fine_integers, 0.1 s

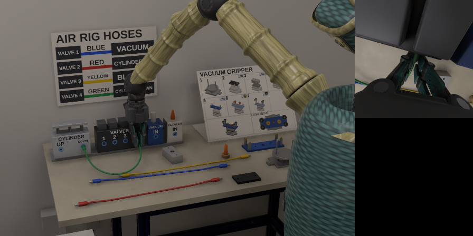R 751 -569 912, -1 1 -100, -86 -50 1, 12. Camera 244 1122 1745, 19 -90 -39, -98 -21 0
75055,-56902,91189,27236,-15630,-260,1223

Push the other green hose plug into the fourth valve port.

75574,-57672,91245,27247,-15632,-133,49
